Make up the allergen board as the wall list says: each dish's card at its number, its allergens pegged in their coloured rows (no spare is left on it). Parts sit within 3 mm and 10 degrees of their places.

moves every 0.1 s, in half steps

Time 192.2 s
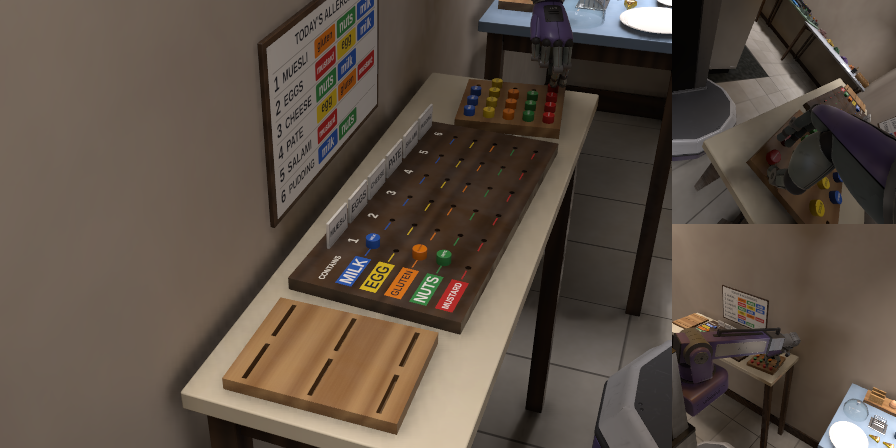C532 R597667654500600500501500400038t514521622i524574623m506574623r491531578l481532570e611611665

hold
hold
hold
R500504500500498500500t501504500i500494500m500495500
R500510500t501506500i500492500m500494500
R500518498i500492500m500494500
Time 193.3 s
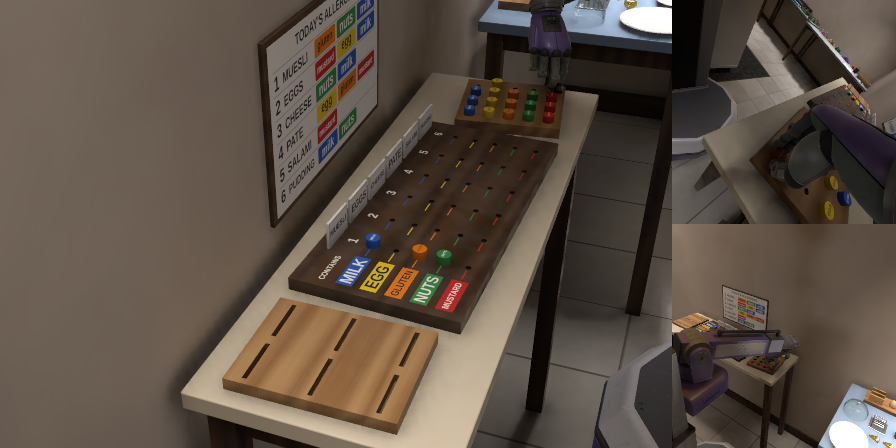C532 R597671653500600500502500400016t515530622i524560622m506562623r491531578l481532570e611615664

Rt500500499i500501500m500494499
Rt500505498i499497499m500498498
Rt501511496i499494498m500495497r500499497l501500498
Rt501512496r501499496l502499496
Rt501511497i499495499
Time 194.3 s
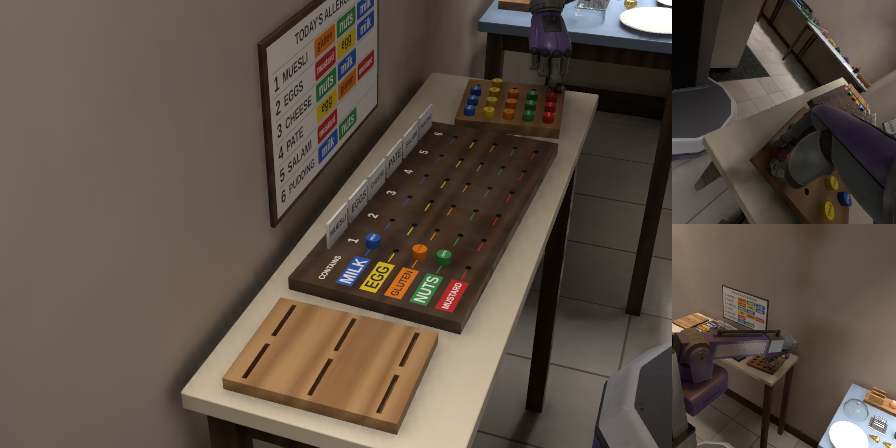C532 R597671653500600500502500400014t515531622i524560622m506560623r492529571l484530561e611615664

hold
Rm500494498r500499496l500500498
Rr500499496l500501498
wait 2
R500494500r500501497
R500488500
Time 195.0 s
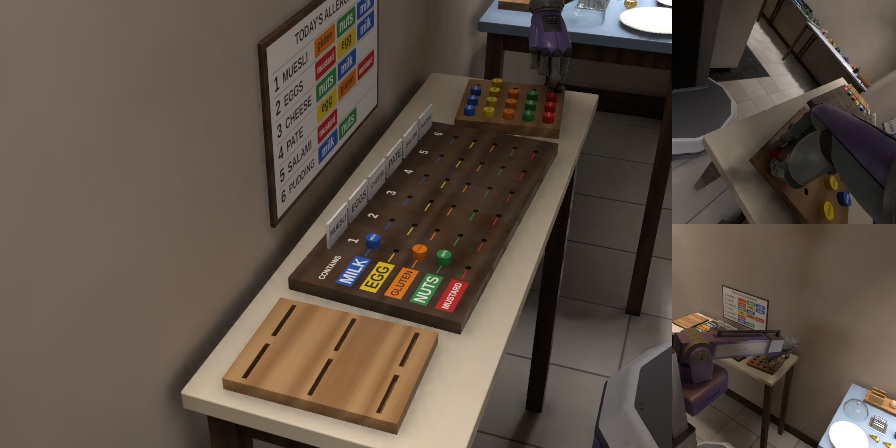C532 R597671653500600500502500400014t515531622i524560622m507560623r492528565l483531557e611615664

R500474500
R501462498
R497456486
R491458471
R478472442502502500500
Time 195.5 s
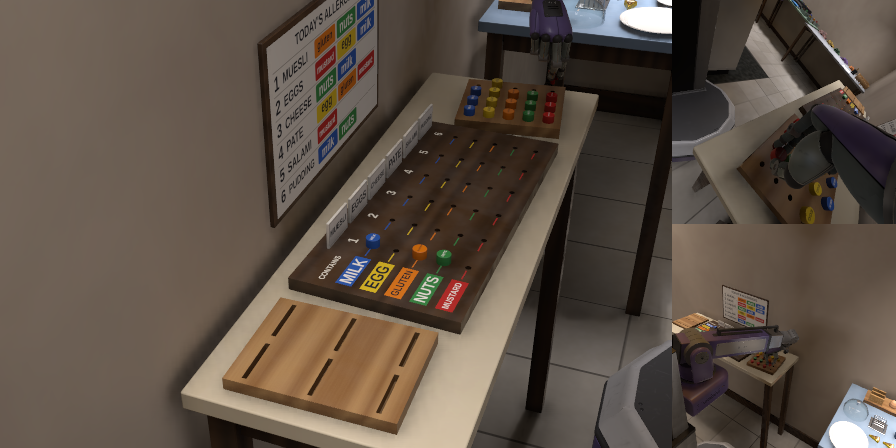C532 R596663651500600501502501400014t515531622i524560622m507560623r492529564l483531557e610608662

R469484415504504499500
R460494394506506501500
R458498385506506501500t501511497i499494499m499493497l501500500
R457500381504506501500t501513496
R457500381504506501500t502514495i499493498m499492496
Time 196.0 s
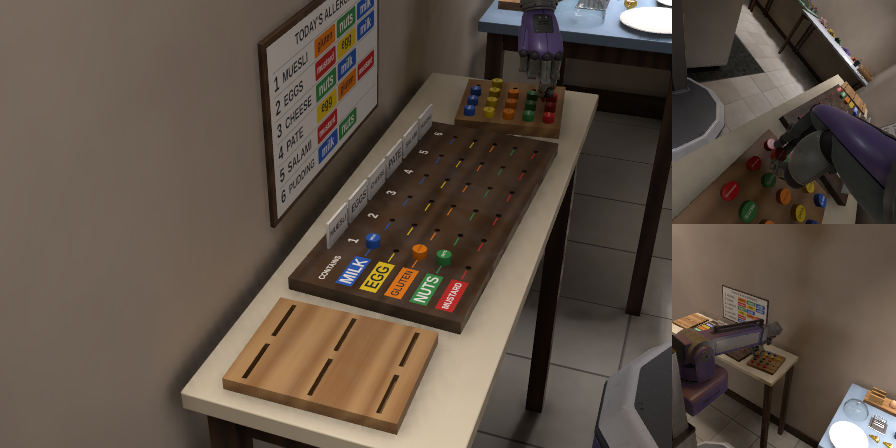C532 R586661624501600506498506400013t515531622i524559622m506560623r492529564l483531556e605606640

R457498381504506501500
R456498379504504501500m500493497
R456500379504504501500
R454500379504506501500
R455500381504506501500
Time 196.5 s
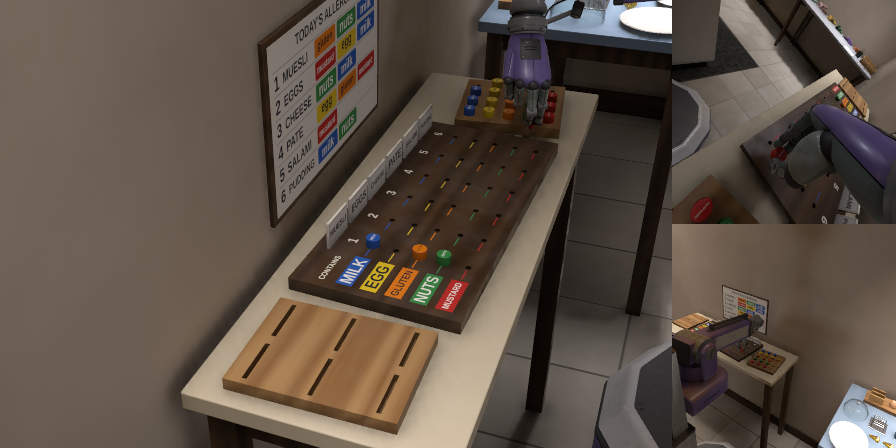C532 R576661599502599511494511401013t516531622i524559622m506560623r492529564l483531556e597605615

R455500381504506501500
R457500381504506501500
R457500381504506501500
R457498381504506501500
R455498381504504501500
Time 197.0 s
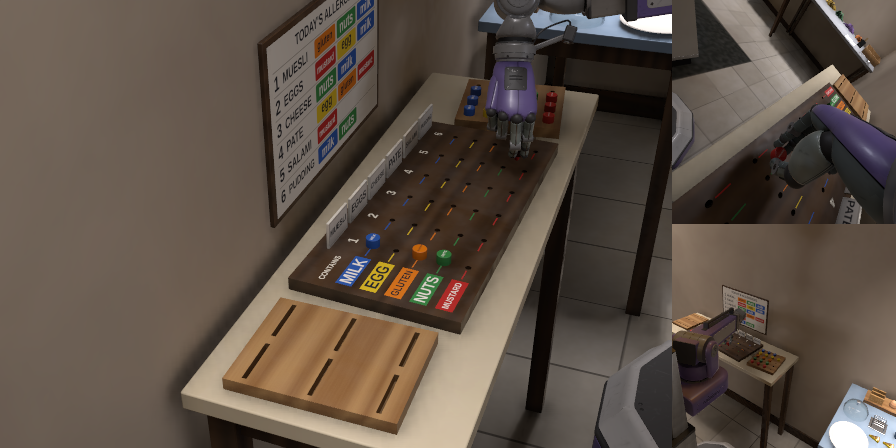C532 R565661568503599516489517402013t516531622i524559622m506560623r492529564l483531556e589604590

R455500381504504501500
R455500381504506501500
R455500381504506501500
R455498383504506501500
R456498387504506501500
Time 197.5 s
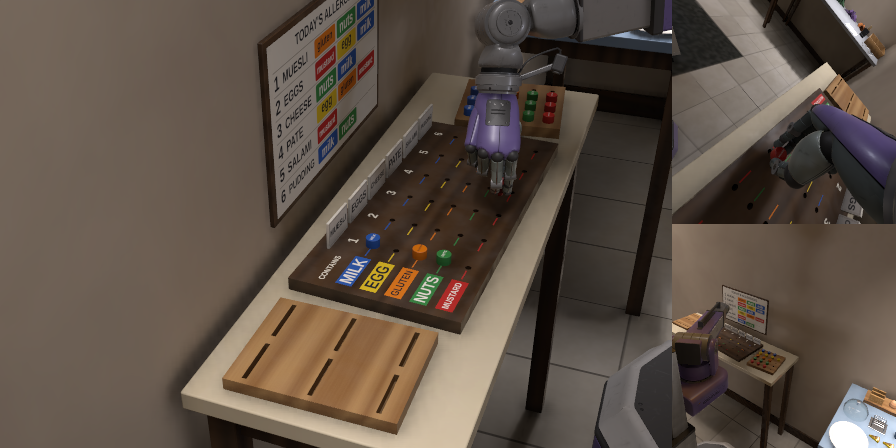C532 R554661540504598521485522404013t516531622i524559622m506560623r492529564l483531556e578603565

R460500396504504501500
R467500413504504499500
R476502436
R486510460500502500500
R493522481
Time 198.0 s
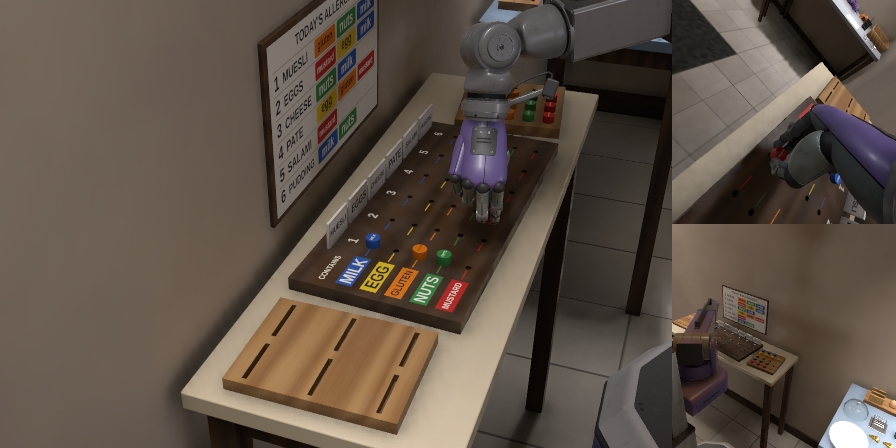C532 R548662523505597524483525405013t516531622i524559622m506560623r492529564l483531556e570604547

R498526492
R500524498
R500514502t500513496
hold
hold
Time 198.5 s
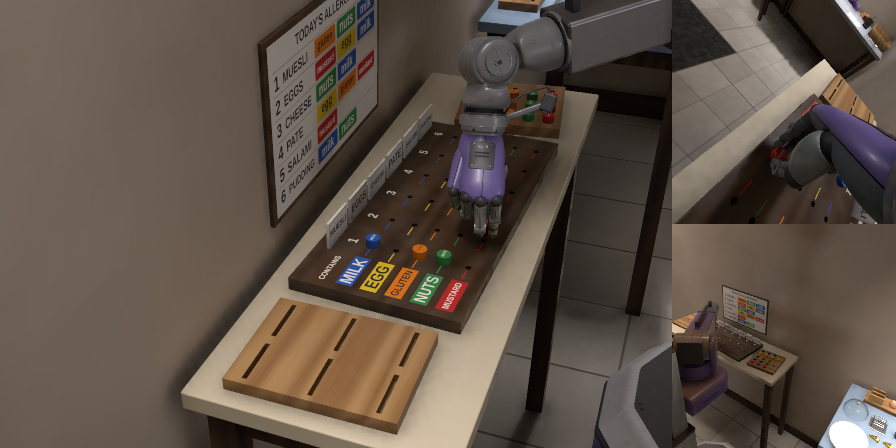C532 R547667522505597524483524405013t515531622i524559622m506560623r492529564l483531556e569608546

Rt501509497i499495499m500495498
hold
hold
Rt501510497
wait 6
R500502498500508502500
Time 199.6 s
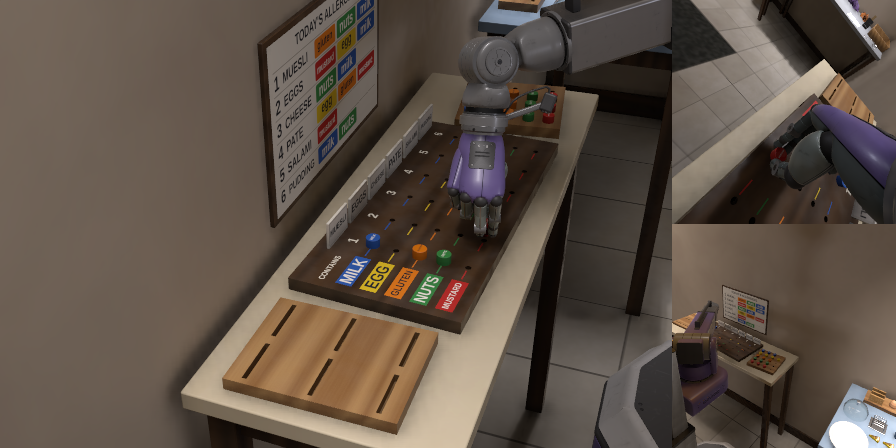C532 R547667522505597524483524405014t515531622i524559622m506560623r492529564l483531556e569608546

R497506497501514504500
R497506497
R499504496
hold
R501502498
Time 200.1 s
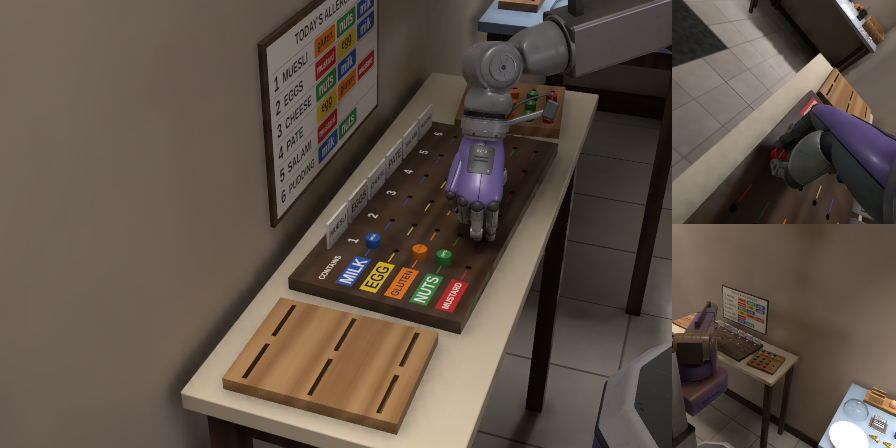C532 R546668521505597524477524406014t515531622i524559622m506560623r492529564l483531556e570609545

R502502500496500501500
R502502501490500502500
R502502508483500504500
R503502512474500504500t502512497
R503506514470500505500t503514496i499495499m499494498
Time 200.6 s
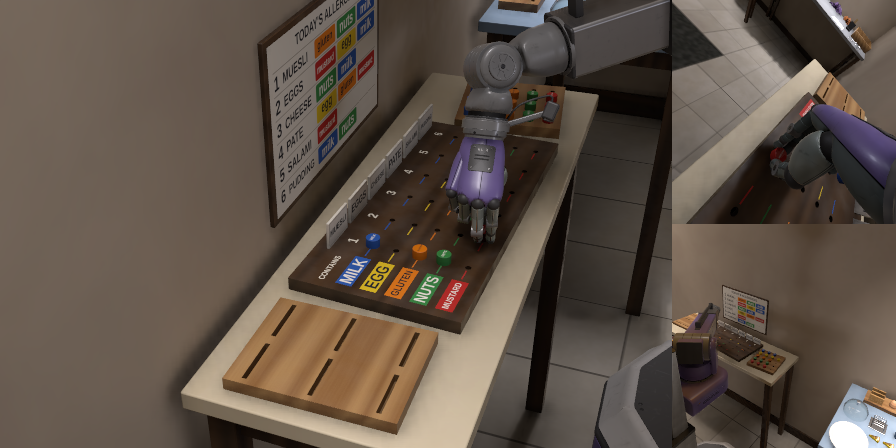C532 R546669522503599514476515404014t515530622i524558622m506560623r492529564l483531556e572611550

R503508514472500505500
R502508510481500505500m500494497
R501506506490500502500i499494498
R501502504496500501500
R502500501
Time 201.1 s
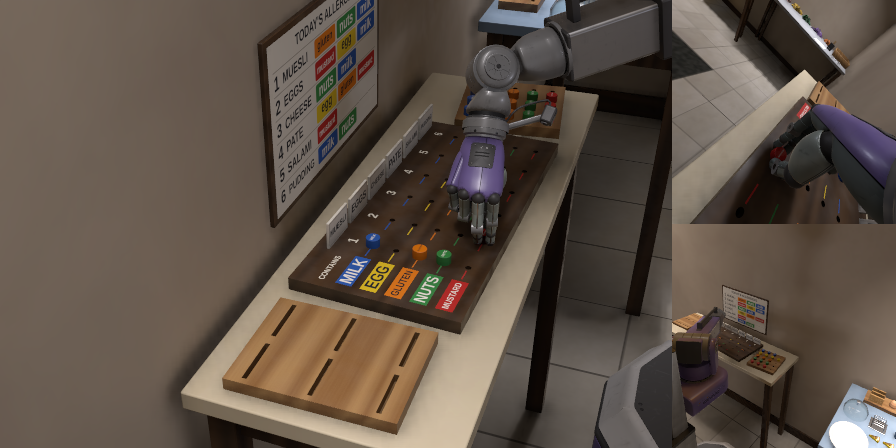C532 R547671523500600500476500403013t516531622i524559622m506560623r492529564l483531556e573616557

hold
hold
hold
Rt500507498i499497499m500497499
R500496502t500499500i500500501m500500501r501500500
Rm500501500r501500500
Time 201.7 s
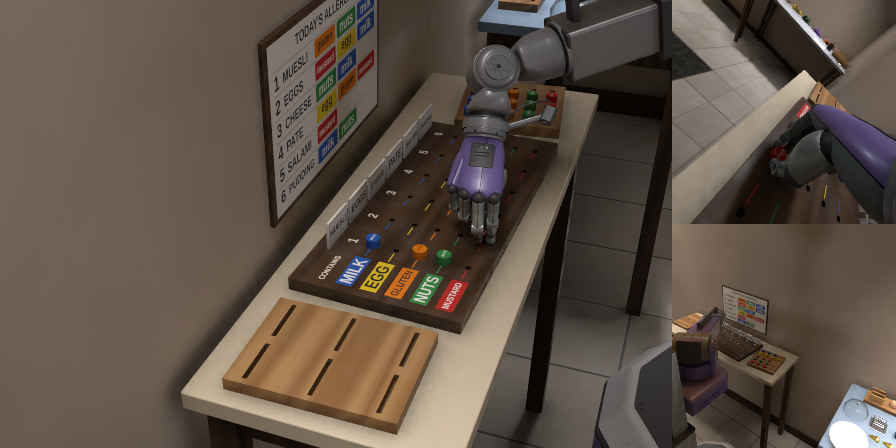C532 R547671523500600500476500403015t516531622i525560622m507560623r493529564l483531556e573616557

Rt500499500i500501500r499500500
Rm500501499r499500500
Rt500499500i500503500
R502494501t500495500i501509501m500506500l500500501
R502488501t500493500i500511500m500510500r500500503l499500502
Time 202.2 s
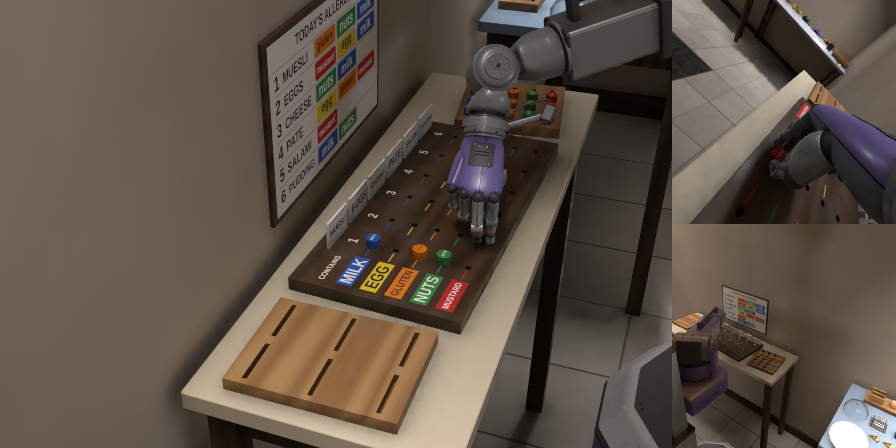C532 R547671523500600500476500403020t516528622i525564623m507563623r492529565l483531557e573615557

R503474503t500492500i500512500m500511500r499502509l499500508
R503464512i499506499l500499508
R506464534t499498500i499502500r499502509l500501510
R513472561i499500500r500500504
R517484588r500501503
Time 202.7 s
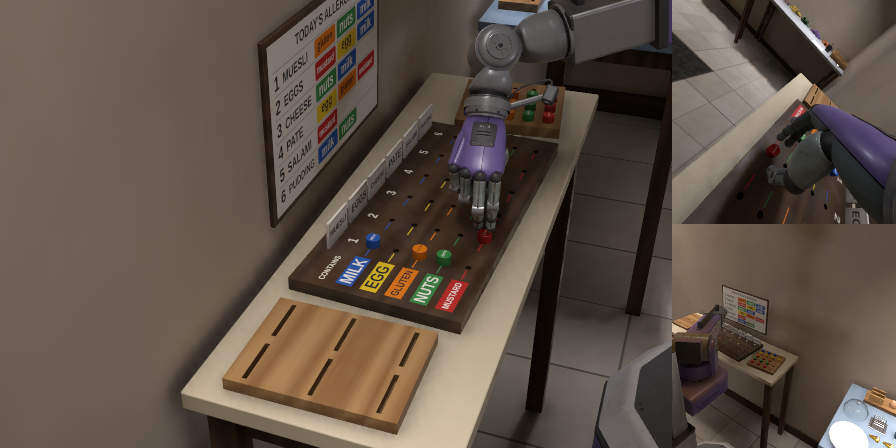C532 R548665528500600500476500403038t515521622i524574623m507574623r491531576l482531568e575610562

R520492608l500501502
R521496618r500501501l500501502
R523498620l500501502
R523498620
R523500618
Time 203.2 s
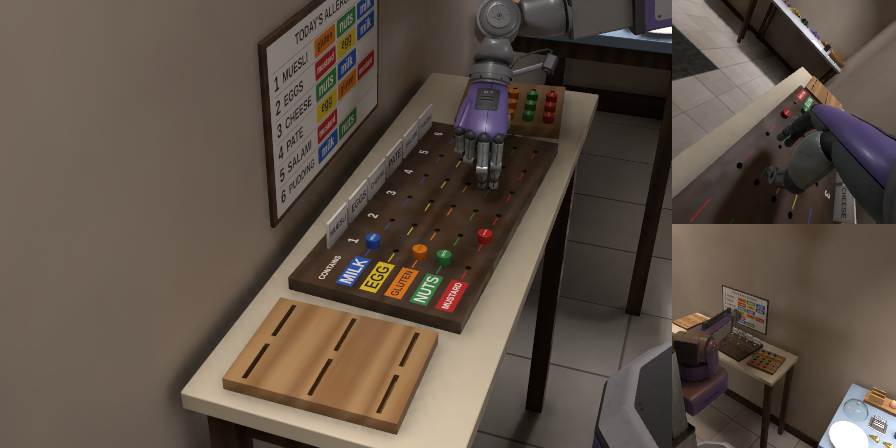C532 R552664555500600500476500403038t515521622i524574623m507574623r492532578l482532570e580609584

R523500620
R523500622
R522498622
R521498620
R521498620
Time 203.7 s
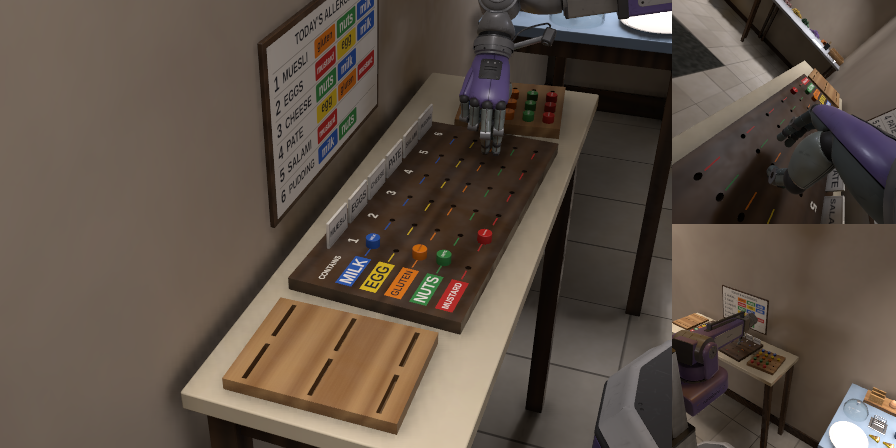C532 R557664583500600499476499403038t515521622i524574623m507574623r492532578l482532570e585609607

R523500620
R523500620
R523500620
R521498620
R522500622
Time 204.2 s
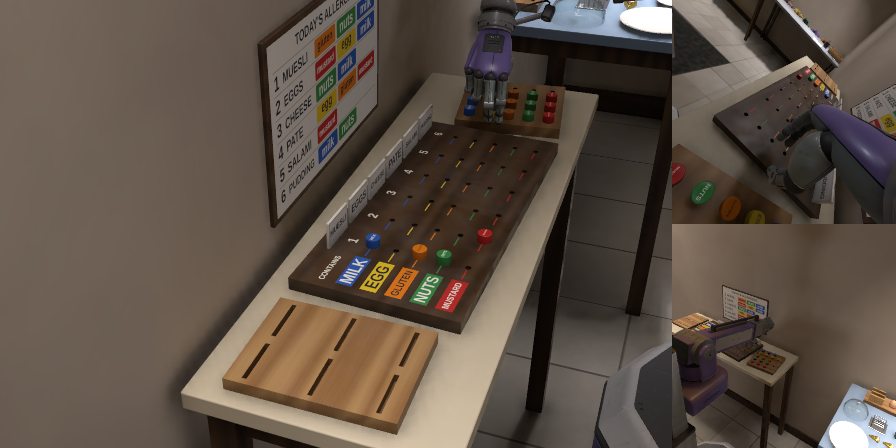C532 R563663612500600499476499403038t515521622i524574623m507574623r492532578l482532570e589609630

R521500620
R521500620
R521498620
R521498620
R522500614
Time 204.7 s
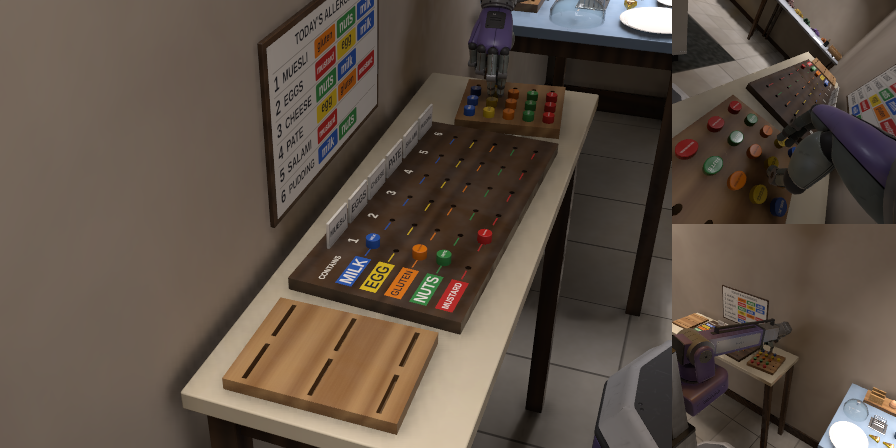C532 R567663640500600499476499403038t515521622i524574623m507574623r492532578l482532570e591609655

R520502606
R517506588
R512512567
R508514541
R503512522
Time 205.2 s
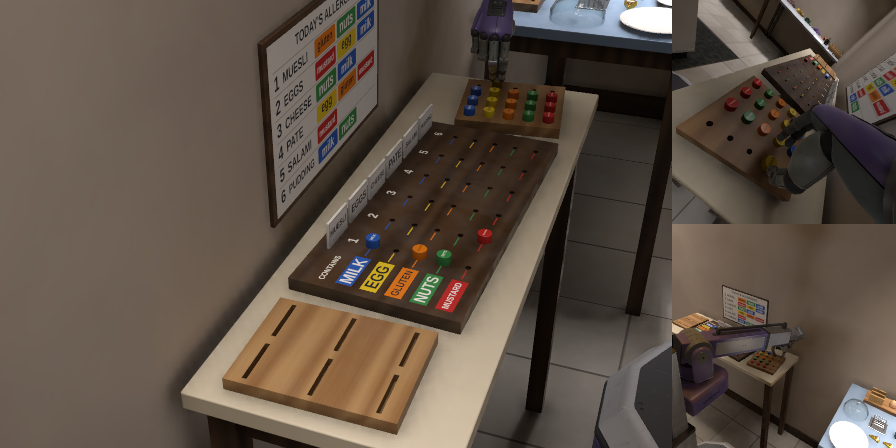C532 R571665658500600500476500403038t515521622i524574623m507574623r492532578l482532570e593611671

R502508508
hold
R502500500
hold
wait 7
R502504500500502500500t500505500i500496500m500497500
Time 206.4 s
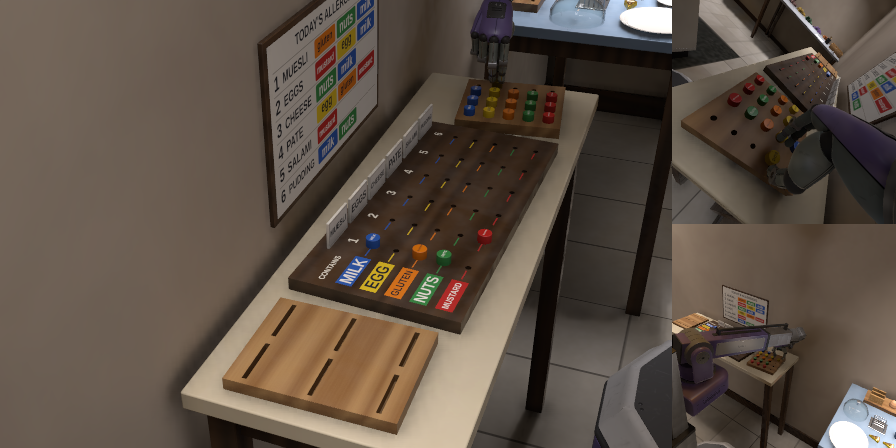C532 R571667660500600500476500403038t515521622i524574623m507574623r492532578l482532570e593612672

R502510501t500506500i500495500m500495500
R502518501t500506500i500495500
R502522501t500505500i500495500m500495500
R502518500t500505500i500495500m500495500
R502510500t500505500i500495500m500495500
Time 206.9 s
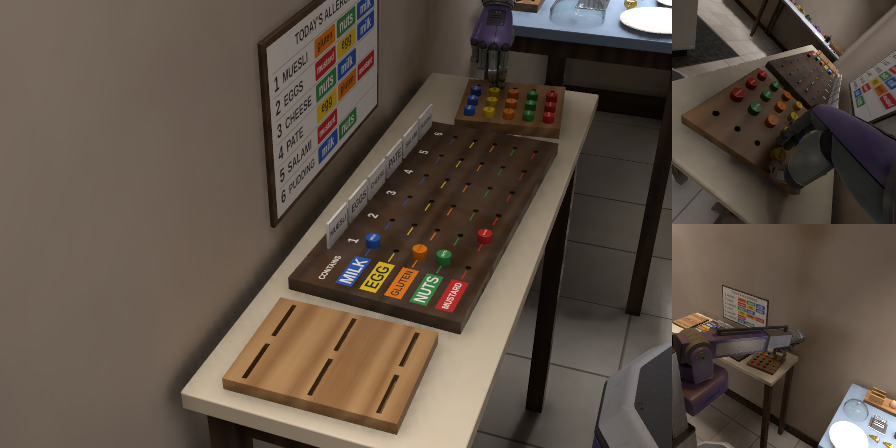C532 R571671660500600500475500403024t515528622i524567623m507568623r492532578l482532570e593616672

R500504500t500505499i500494499m500495500
Rt500505499i500494499m500495500
Rt500501499m500495500
Rt500502499i500501500m500499499
Rt500508497i499500500m499497498r500499497l500500499
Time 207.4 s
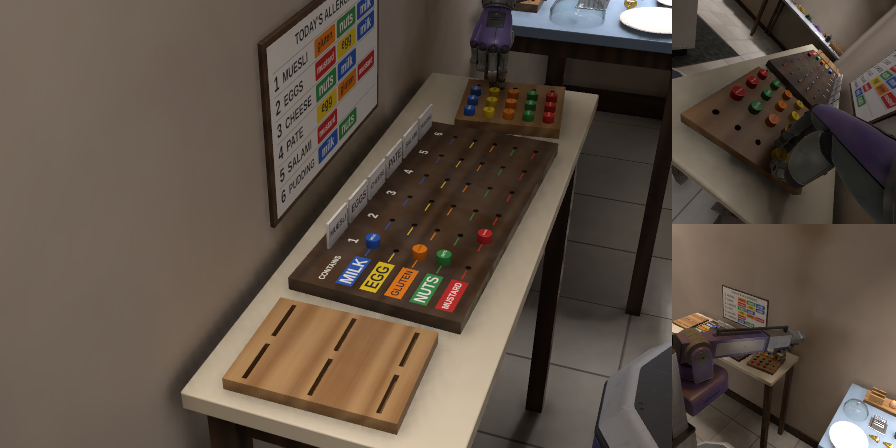C532 R571671660500600500475500403016t515531622i524562623m507562623r492532578l482532570e593616672

Rt501514495i499497499m499496497r500499496l501499496
Rt501514496i499495499m499494498
Rt501512496i499494499r500499496l502499496
R502498500m500493498r500499496l502500496
Rr500499496l501500496
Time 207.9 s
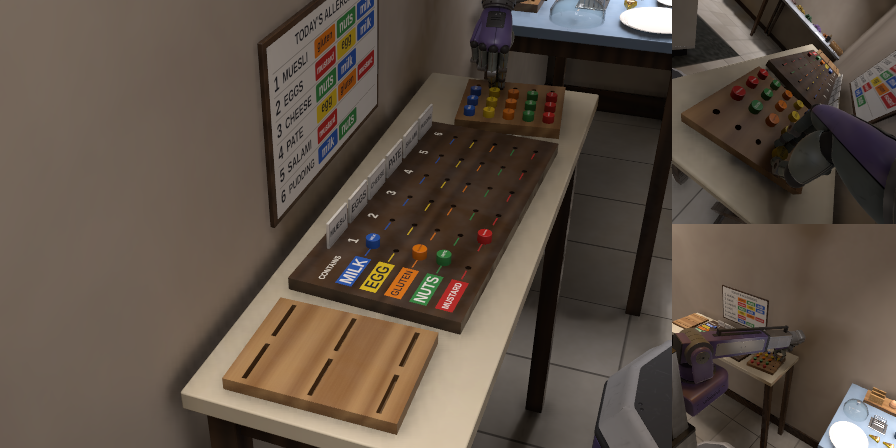C532 R571671660500600500475500403013t515533621i523561623m506562623r492530573l483531564e593616672

Rt500507498i500497499m500495498r500499496l501499496
Rr500499496l500499496
Rm500496498r500499496l500500496
Rr500499496
Rr500499496l500501498
Rr500500496
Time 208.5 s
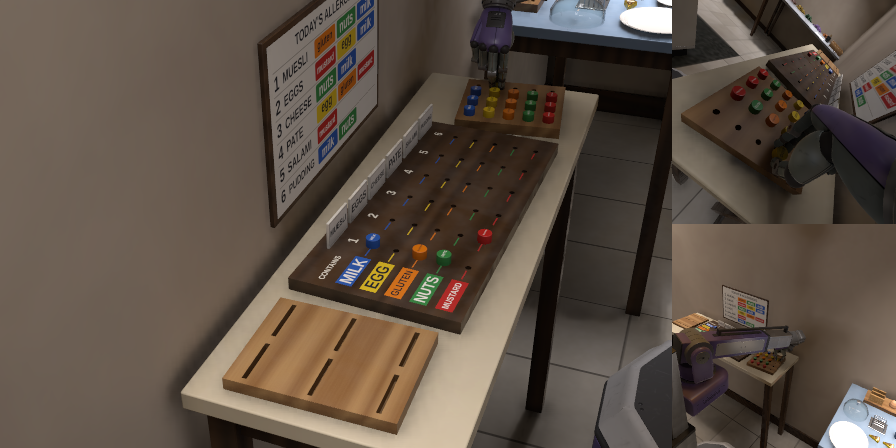C532 R571671660500600500475500403014t515533622i524561623m506562623r492528566l483531558e593616672

hold
hold
R502494500
R502488500
R502474500
R500462498
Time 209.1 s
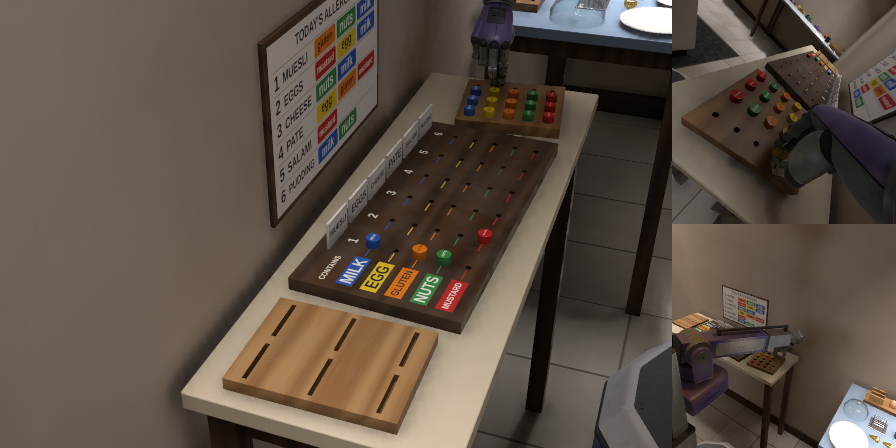C532 R571668660500600500475500403014t515533622i524561623m506563623r492529565l483531557e593614672

R495454487
R491458471500502500500
R480470443502502500500
R469484417504504499500
R460494396506504499500
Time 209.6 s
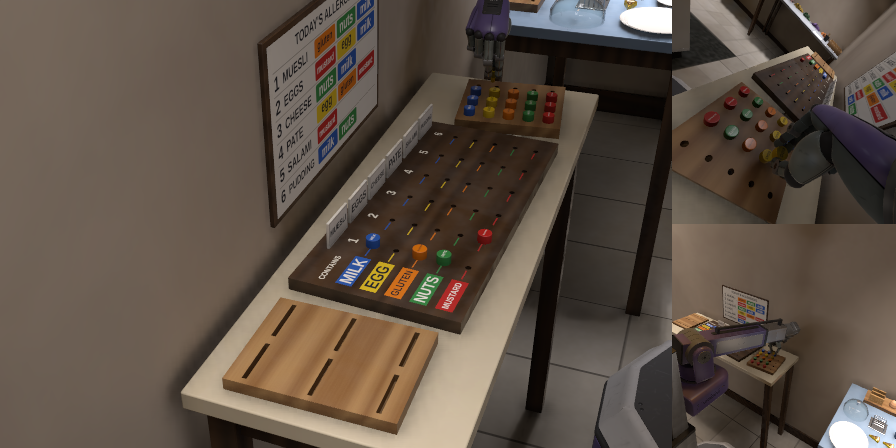C532 R566661648501600502473502404014t515533622i524561623m506563623r492529565l483531557e591607663

R459498389506506501500
R458498385506506501500t500509497i499497499m500495498r500500498
R458498385504506499500t500510497i499496499m500494498
R455498383504504499500t500512496i499495499
R456500385504504499500
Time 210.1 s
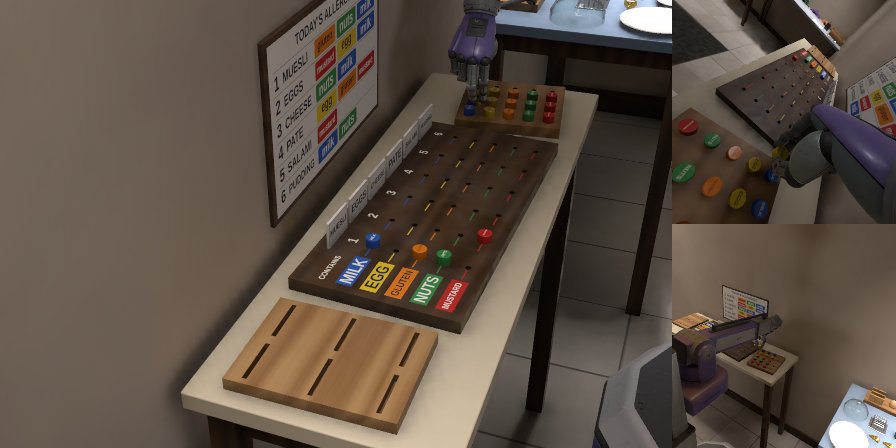C532 R556661621503600507470508405013t515534621i524561623m506563623r492529564l483531557e583606638

R455498383506506499500t501512496i499494498m500492497
R455498383506506499500
R455498383506506499500
R456498385504504501500
R456498385504506501500
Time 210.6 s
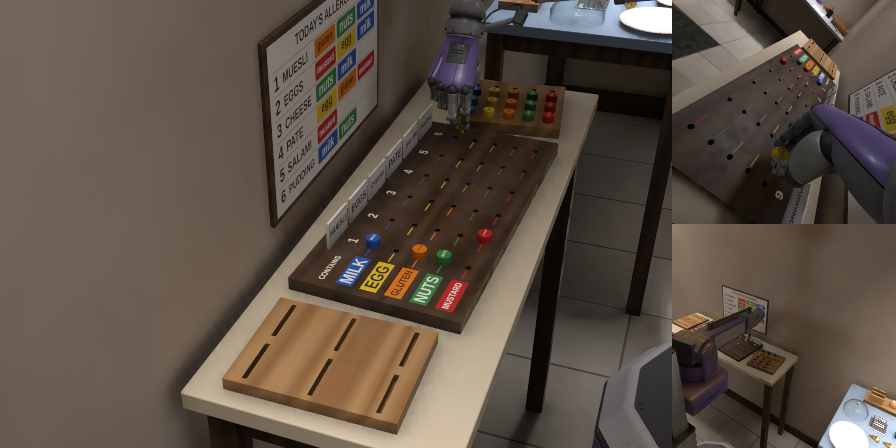C532 R545661594505599513466514407013t515533622i524561622m506563623r492529564l483531557e574605612

R458498387504506499500
R458500385504506499500
R456500385504504499500
R456500385504504499500
R456498387504504499500
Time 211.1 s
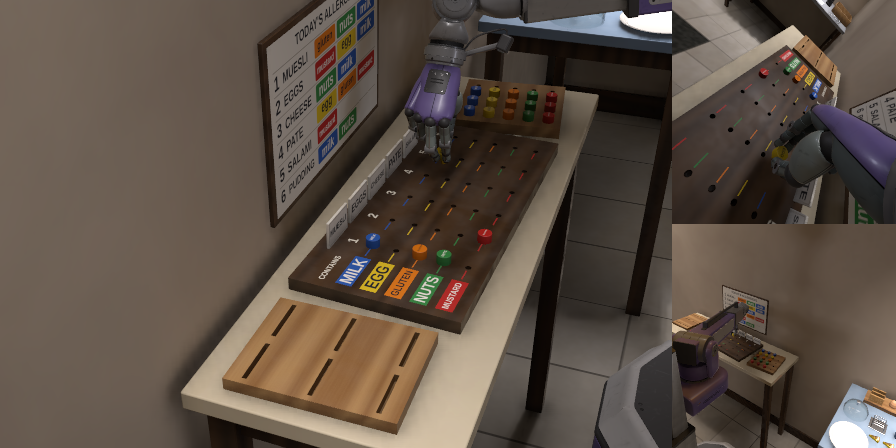C532 R535662566507598517462519409013t515533622i524561622m506563623r492529564l483531557e564604588

R456498385504506499500
R456498385504506499500
R459498391504506499500
R461498400504504499500
R470498419504504499500
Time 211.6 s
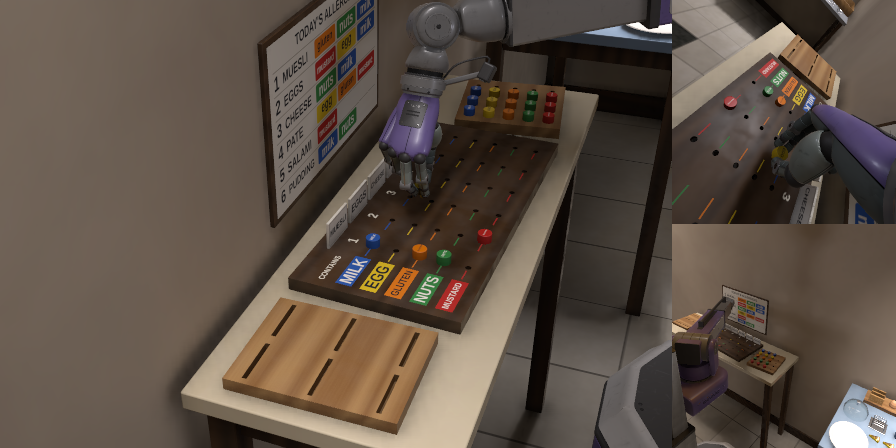C532 R524662540510597521459523412013t515533622i524561622m506563623r492529564l483531557e553604563

R477500438
R487510462500502500500
R493520481
R499526494500500500500
R502522500
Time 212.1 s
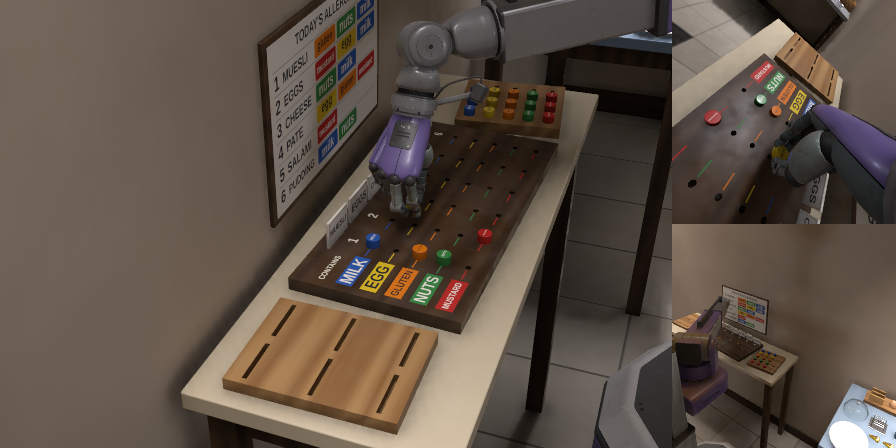C532 R522666533511597522458524413013t515533622i524561622m506563623r492529564l483531557e549607554

R502514501
hold
hold
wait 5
Rt502512496
hold
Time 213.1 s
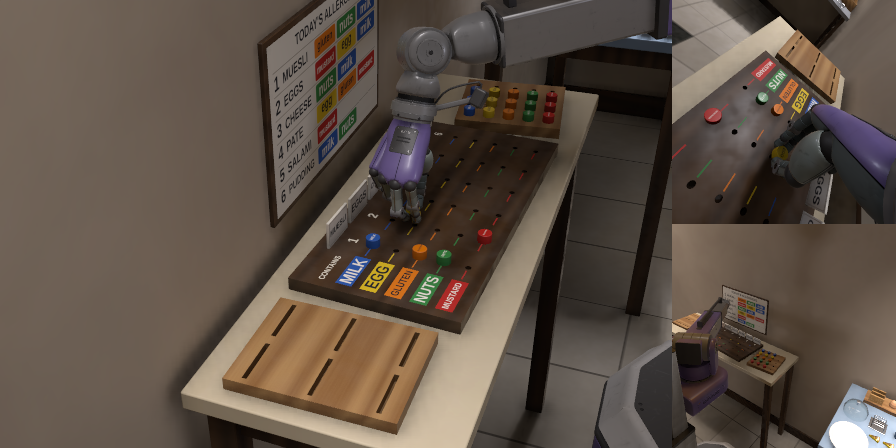C532 R522667533510597522458524412013t515533622i524561622m506562623r492529564l483531557e549608554

hold
R503502503500500502500
R505504503503498503500
R504506501
hold
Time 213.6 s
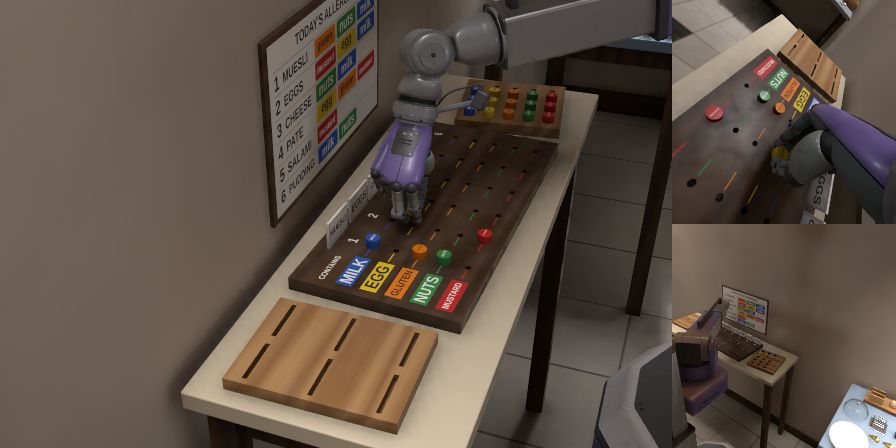C532 R522668533509597523459525412013t515533622i524561622m506562623r492529564l483531557e550609554

R501502498
R500500498498500500500
R500500500496500501500
R503500503491500504500
R504502507483500508500
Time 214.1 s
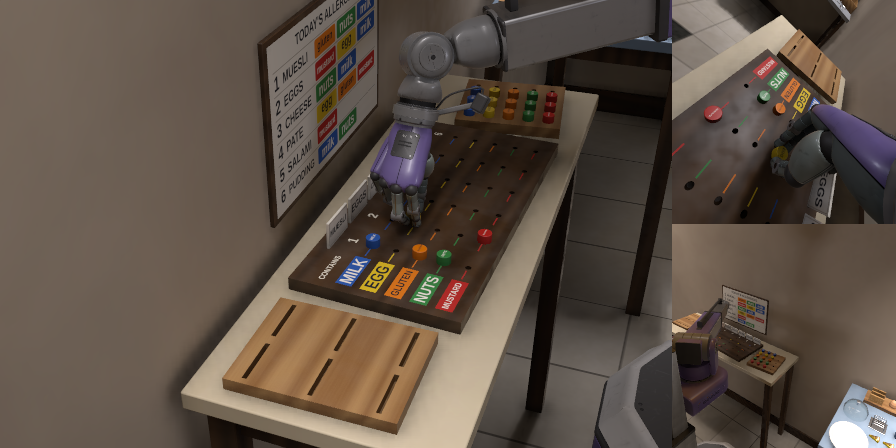C532 R522669533508597521458522412013t515533622i524561622m506562623r492529564l483531557e550610555

R507504511476500512500
R507506513474502512500
R507508513476502512500
R506508509482500509500
R503506505
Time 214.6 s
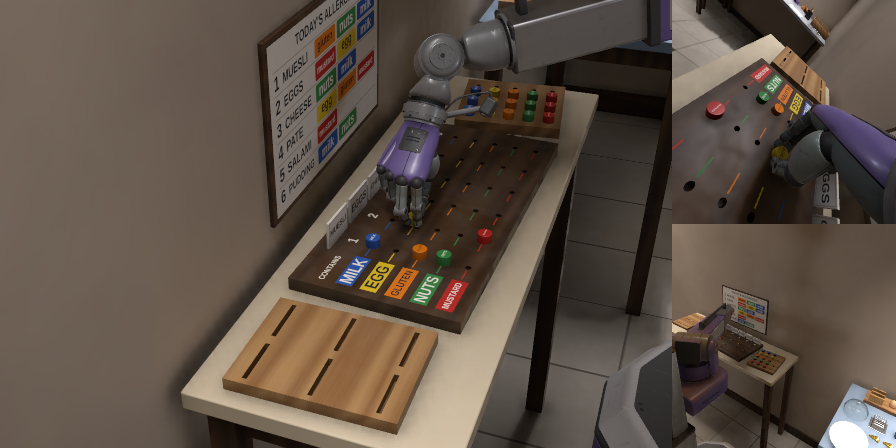C532 R522671534499600503457502410013t515533622i524561622m506562623r492529564l483531557e556615564

hold
R502500501498500500500
R502498501
hold
hold
